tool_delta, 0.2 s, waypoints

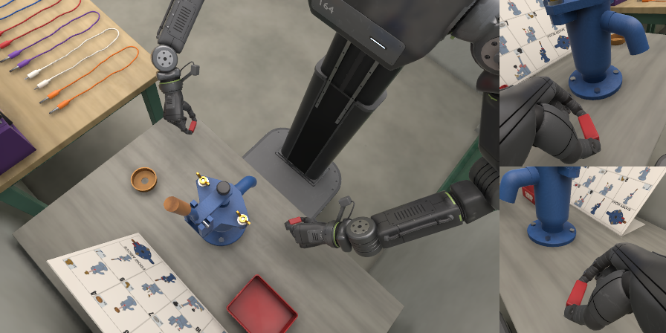R -90 866 482, 49 86 -13, -26 0 -97, 17, tips 12 19 104, 13 59 105, 5 38 53, -9 35 47, -18 35 43. L 205 868 203, -15 86 48, 95 0 31, 16, tips 11 -19 104, 12 -59 105, 5 -38 53, -9 -36 47, -18 -35 43. Base. Camera 962, 9 92 38, 100 -9 0

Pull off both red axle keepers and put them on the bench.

R472470538505499490485t504535485i505466484m500500500r500500500l500500500 L484523545494499509485t504465485i507535483r500500500l500500500 B500500500
